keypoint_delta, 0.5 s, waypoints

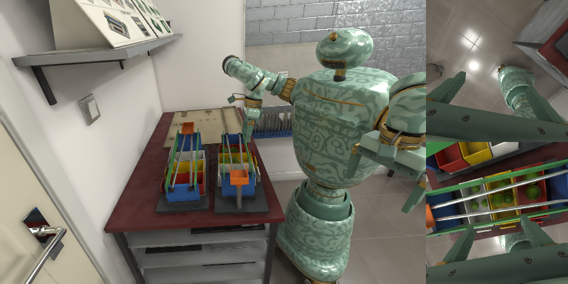R 111 397 734, -20 98 -8, 2 8 100, 83. L 352 343 342, -1 100 0, -43 0 90, 110. Base. Camera 592, -3 50 87, 100 6 0

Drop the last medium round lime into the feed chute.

R480468535501500513500498487 L500500500 B500500500
